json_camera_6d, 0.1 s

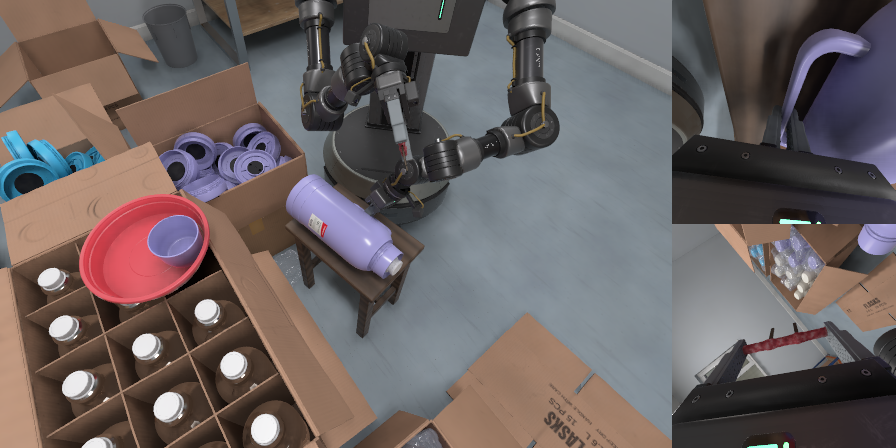R 126 -145 676, 16 97 -16, 28 11 95, 105. L 85 -23 1023, -51 52 68, -64 30 -71, 9. Camera 1277, -1 -56 -83
{"right": {"position": [0.126, -0.145, 0.676], "rotation": [-0.946, 0.198, 0.255, 0.281, 0.115, 0.953], "gripper": 0.105}, "left": {"position": [0.085, -0.023, 1.023], "rotation": [0.573, 0.800, -0.179, -0.639, 0.300, -0.708], "gripper": 0.009}}

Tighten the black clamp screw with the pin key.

{"right": {"position": [0.127, -0.149, 0.677], "rotation": [-0.957, 0.194, 0.216, 0.242, 0.124, 0.962], "gripper": 0.096}, "left": {"position": [0.086, -0.047, 0.979], "rotation": [0.567, 0.803, -0.183, -0.634, 0.284, -0.719], "gripper": 0.000}}
